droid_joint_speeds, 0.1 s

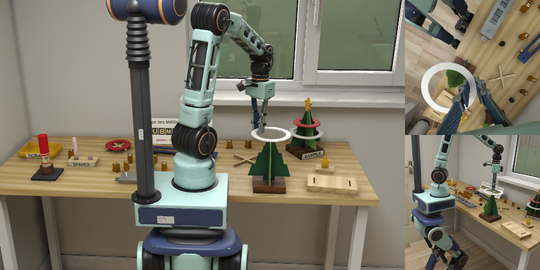R joints 39 7 8 115 -1 58 14, 363 -209 1022, 0 0 -100, 71 71 0, 17. Torso joints 330. Base. Camera -1332 -130 1658, 93 7 -37, 7 -100 -1

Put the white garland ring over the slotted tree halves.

[0.00, 0.18, -0.02, 0.21, 0.00, -0.40, -0.02, 0.93, 0.000, 0.000, 0.000, 0.00]
